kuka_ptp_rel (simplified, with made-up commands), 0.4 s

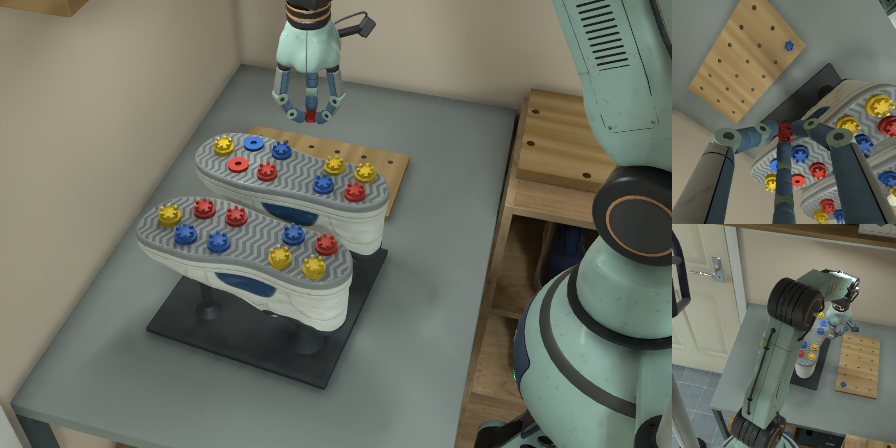R joints 19 19 101 1 54 -124, 452 -158 233, 0 -2 -100, -25 97 -2, 18, tips 0 -16 146, 15 9 146, -14 8 147. Torso joints 303. Base. Camera 144 714 895, 21 -69 -70, -95 -30 1

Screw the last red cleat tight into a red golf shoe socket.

PTP_REL {A1 -10.83, A2 4.12, A3 -8.96, A4 -1.15, A5 4.94, A6 -6.03}
GRIP(2.5)
